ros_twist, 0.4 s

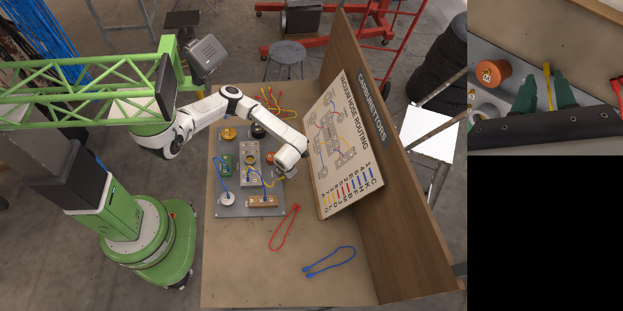R 752 87 83, 9 26 -96, 59 -80 -16, 30. Base. Camera 592 -495 1125, -5 55 -84, 100 0 -7

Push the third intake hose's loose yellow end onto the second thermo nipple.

twist: {linear: {x: 0.008, y: 0.019, z: -0.110}, angular: {x: 0.20, y: 0.17, z: -0.25}}
gripper: {position: 0.030}
cmd_vel: {linear: {x: 0.000, y: 0.000}, angular: {z: 0.000}}
